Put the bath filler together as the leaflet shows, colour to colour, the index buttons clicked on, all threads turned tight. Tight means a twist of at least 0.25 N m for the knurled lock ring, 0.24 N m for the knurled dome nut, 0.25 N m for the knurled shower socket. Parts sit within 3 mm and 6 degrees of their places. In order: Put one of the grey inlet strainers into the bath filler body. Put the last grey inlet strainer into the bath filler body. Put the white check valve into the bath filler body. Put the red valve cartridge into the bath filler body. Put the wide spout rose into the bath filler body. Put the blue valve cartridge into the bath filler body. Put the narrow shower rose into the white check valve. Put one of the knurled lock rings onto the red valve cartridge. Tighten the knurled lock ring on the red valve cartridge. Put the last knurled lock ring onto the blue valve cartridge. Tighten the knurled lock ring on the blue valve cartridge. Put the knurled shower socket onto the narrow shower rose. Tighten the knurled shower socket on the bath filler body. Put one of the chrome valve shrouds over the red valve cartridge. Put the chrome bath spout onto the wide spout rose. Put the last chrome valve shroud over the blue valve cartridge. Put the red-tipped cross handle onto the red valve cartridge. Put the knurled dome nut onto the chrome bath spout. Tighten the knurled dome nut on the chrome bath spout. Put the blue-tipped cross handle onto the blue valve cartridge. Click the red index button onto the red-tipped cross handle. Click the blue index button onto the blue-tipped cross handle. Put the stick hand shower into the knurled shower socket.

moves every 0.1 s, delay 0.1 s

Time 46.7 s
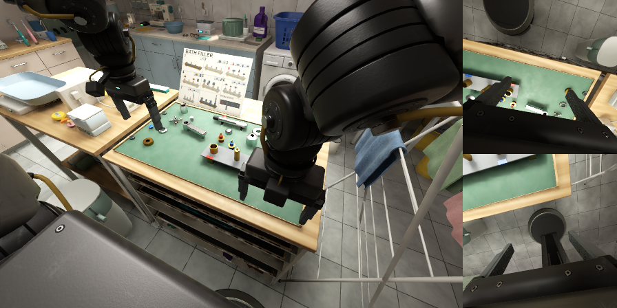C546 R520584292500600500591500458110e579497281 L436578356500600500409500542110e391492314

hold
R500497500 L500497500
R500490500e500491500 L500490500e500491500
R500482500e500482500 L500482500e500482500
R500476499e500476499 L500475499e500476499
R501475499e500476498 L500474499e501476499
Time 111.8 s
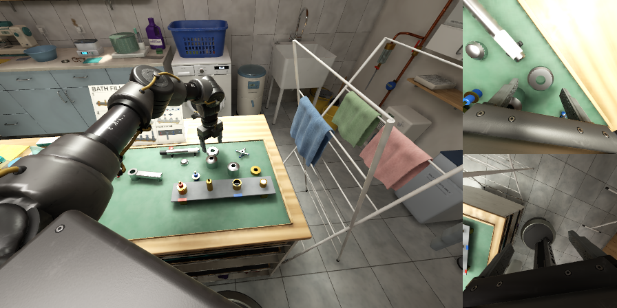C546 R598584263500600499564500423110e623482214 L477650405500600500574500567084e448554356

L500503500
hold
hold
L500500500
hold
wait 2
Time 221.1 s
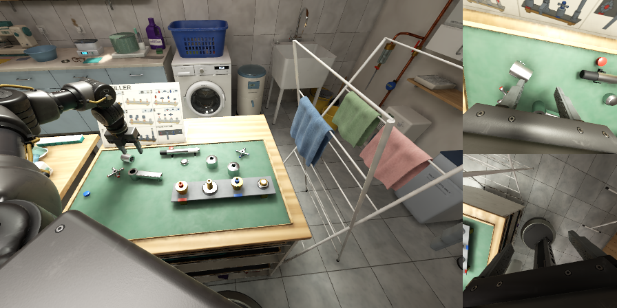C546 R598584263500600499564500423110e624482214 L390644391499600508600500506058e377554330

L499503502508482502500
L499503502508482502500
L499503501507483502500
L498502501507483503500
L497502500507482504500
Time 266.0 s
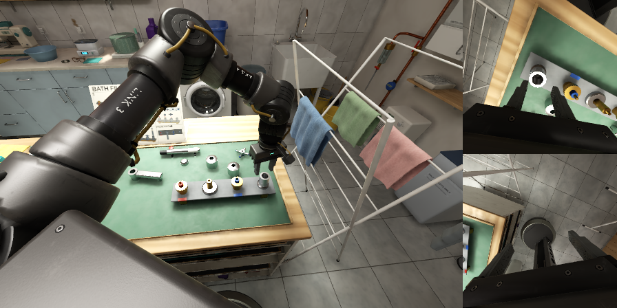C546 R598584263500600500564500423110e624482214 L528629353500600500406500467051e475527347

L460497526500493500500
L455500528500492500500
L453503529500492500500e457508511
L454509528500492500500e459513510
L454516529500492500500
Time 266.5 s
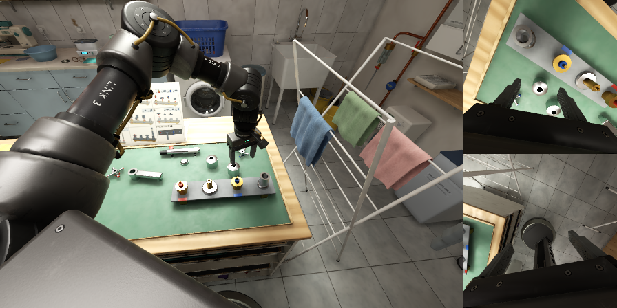C546 R598584263500600500564500423110e624482214 L508628366500600499410500456074e457526351

L456520529500492500500
L457521527500492500500e469523506
L461520524501493501500e471522504
L467519520501495500500
L476515514500497500500
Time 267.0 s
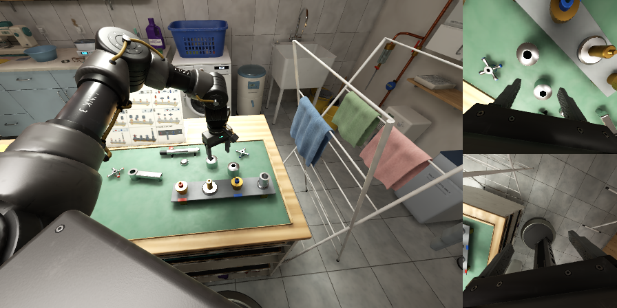C546 R598584263500600499564500423110e624482214 L485638381500600499417500444074e439536355

L485510510500498500500
L493505504
L498502501
hold
hold
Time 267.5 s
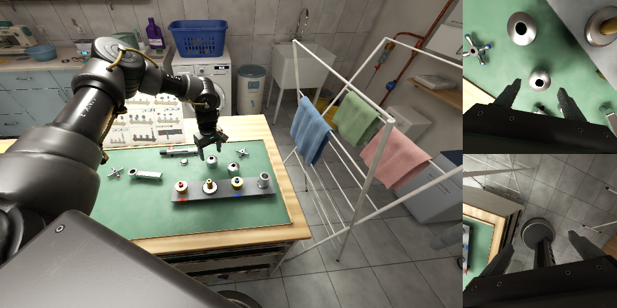C546 R598584263500600499564500423110e624482214 L477643385500600499419500441074e435540355

hold
hold
hold
L501500500
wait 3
L501506500
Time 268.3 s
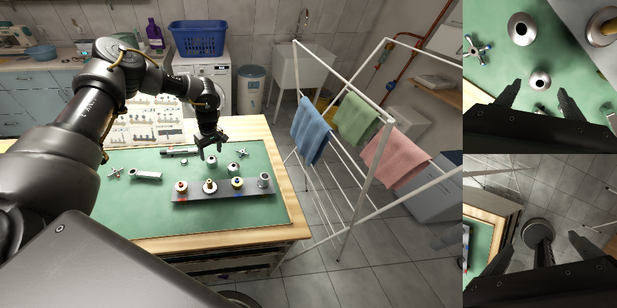C546 R598584263500600499564500423110e624482214 L478643385500600499419500441074e435540355

L501513500
L501518500
L500519500
L500517500
L499515500
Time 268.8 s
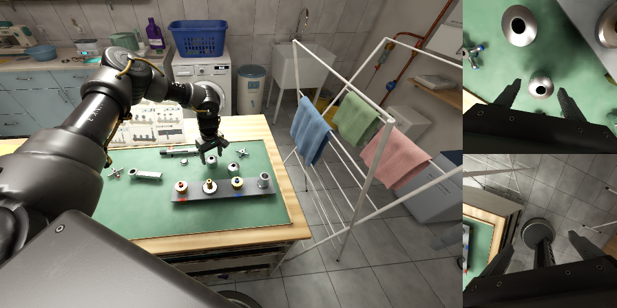C546 R598584263500600499564500423110e624482214 L478651385500600499419500441074e437545356

L500510500
L500507499
hold
hold
L500500500500500500460
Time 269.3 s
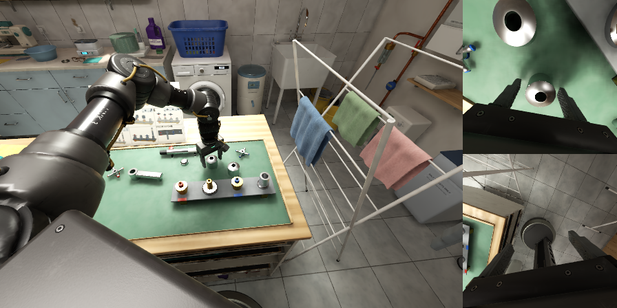C546 R598584263500600499564500423110e624482214 L478655385500600499419500441074e438548356

L500500500500500500460
L500500500500500500460
L500500500500500500460
L500500500500500500460
L500500500500500500490
L500500500500500500490
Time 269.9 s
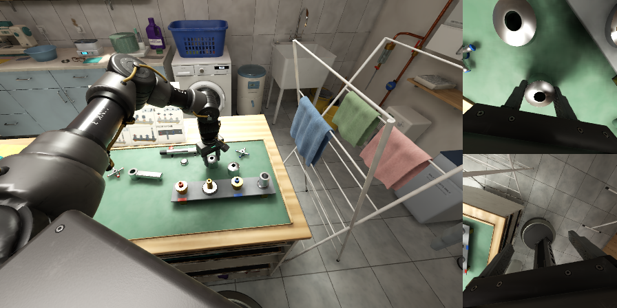C546 R598584263500600499564500423110e624482214 L478655385500600499419500441050e438548356

L500500500500500500490
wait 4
L499489499
L498478496500501500500
L495472491500502500500
L490472483500504500500
L485470476500507500500
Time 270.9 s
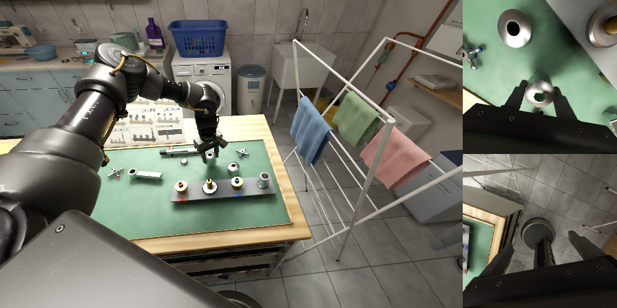C546 R598584263500600499564500423110e623482214 L476646383500600500418500443050e434543355

L481469469500509500500
L479469466499511500500e463482489
L479470464499511501500e463485488
L478472464499511501500
L479476465499511500500
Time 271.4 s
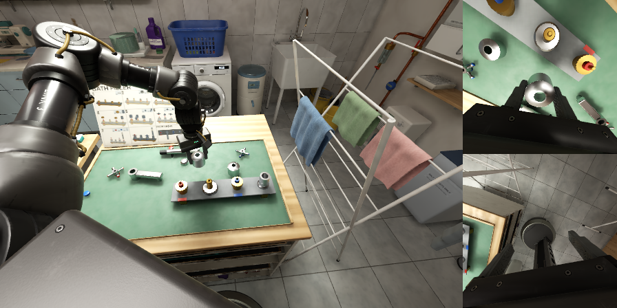C546 R598584263500600499564500423110e624482214 L466630366500600500409500458050e417532350

L481484468499510500500
L482491470500509500500
L483499471500509500500
L483505472499508501500
L486508478499505501500
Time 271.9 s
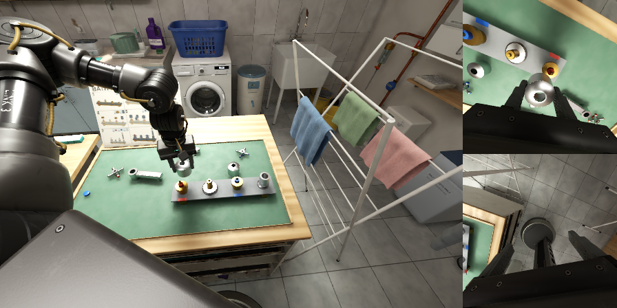C546 R598584263500600499564500423110e624482214 L456625350500600500403500475050e403529344

L491507486500503500500
L496504492
Le501499500
hold
hold
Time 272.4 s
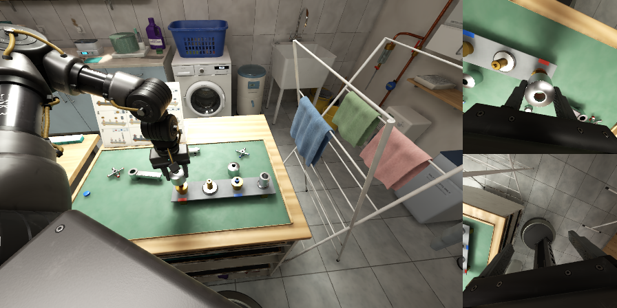C546 R598584263500600499564500423110e624483214 L453627344500600500402500479050e399531343

L500500500
hold
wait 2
L500500500
L500502500
L500504500
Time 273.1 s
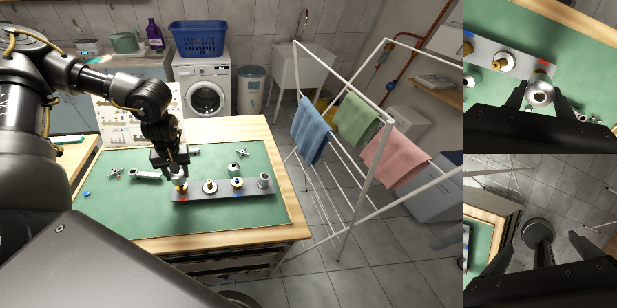C546 R598584263500600499564500423110e624482214 L453628344500600500402500479050e399531343

L500506500
L500506500
L500504500e498509501
L500503500e498510501
L500504500
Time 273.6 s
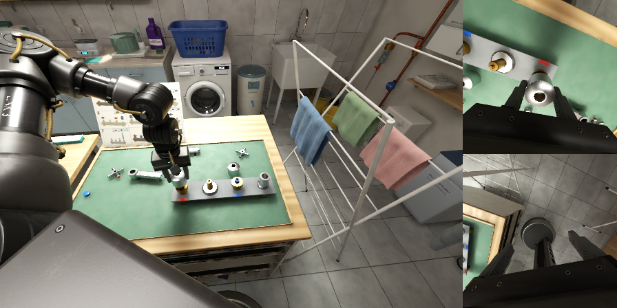C546 R598584263500600499564500423110e624482214 L453630344500600500402500479050e399534343

L500505500
L500506500
L500506500
L500505499
L500505499
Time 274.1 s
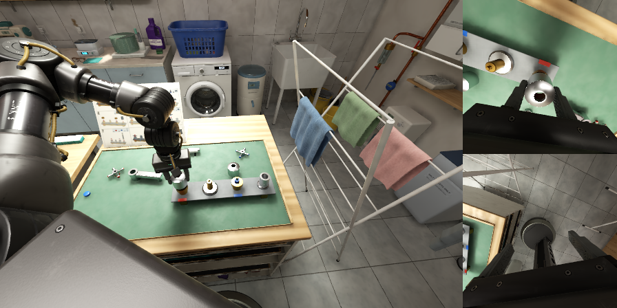C546 R598584263500600499564500423110e624483214 L453633345500600500402500479050e399537344

L500505500
L500505500
L500506500
L500506500
L500505500
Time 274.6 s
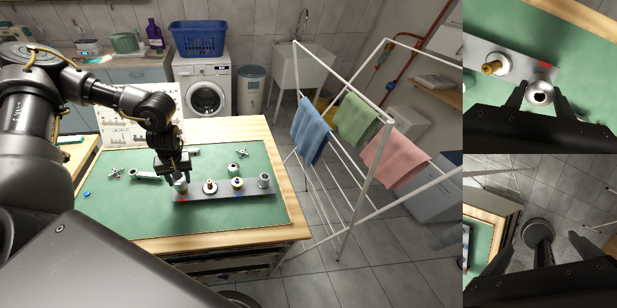C546 R598584263500600499564500423110e624483214 L453636344500600500402500479050e399539345

L500505500
L500506500
L500506500
L500505500
L500505499
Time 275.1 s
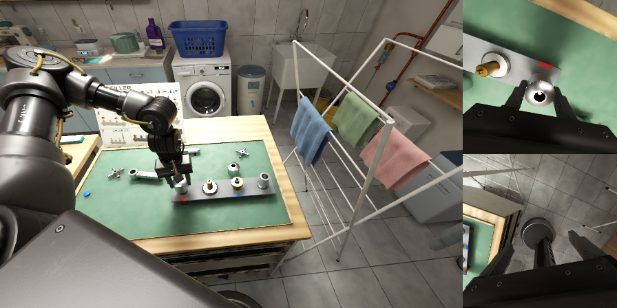C546 R598584263500600499564500423110e624483214 L453640345500600500402500479050e400541345

L500505499
L499505500
L500505500e499509500
L500506500e498511500
L500506500e498510500
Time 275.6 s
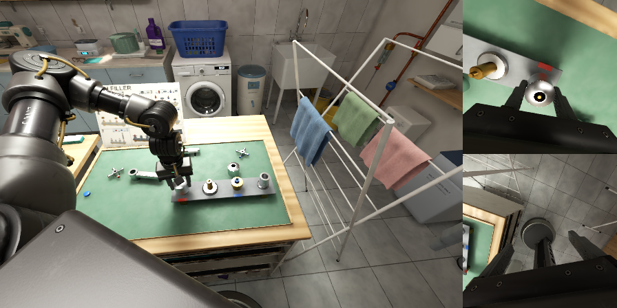C546 R598584263500600499564500423110e624482214 L453642344500600500402500479050e400543346

L500505500e499506500
L500506499e502503501
L500505500e502501501
L500504500e500503500
L500503500
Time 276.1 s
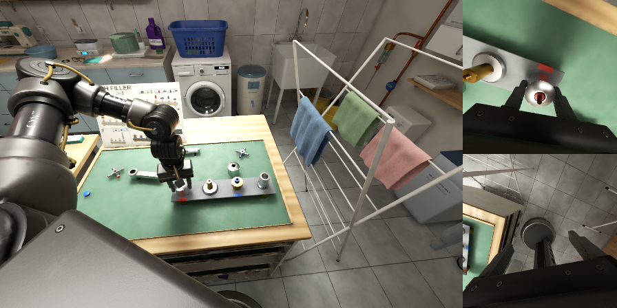C546 R598584263500600500564500423110e624482214 L453646344500600500402500479050e400546346

hold
R500500500 L500500500
hold
hold
hold
